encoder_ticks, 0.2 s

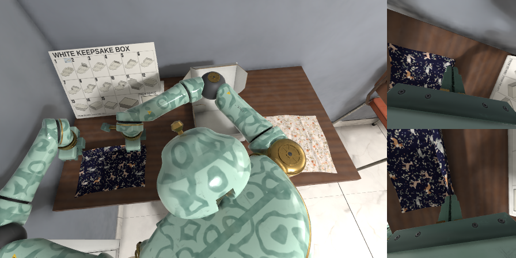R joints 116 5 -91 93 -126 99 -4, 537 70 73, 22 12 -97, 87 -47 14, 2. L joints 115 44 -92 93 -135 108 77, 642 263 72, 23 12 -97, 87 -47 15, 2. Torso joints 141. Base. Camera 120 68 764, 41 -28 -87, -60 -80 -2
3369,2109,1018,3108,610,3173,1997,2,3360,2545,1004,3102,517,3273,2925,2,141,0,0,2048

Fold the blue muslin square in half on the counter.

3388,2090,1010,3133,591,3188,2033,2,3357,2590,1018,3168,508,3260,2955,2,141,0,0,2048
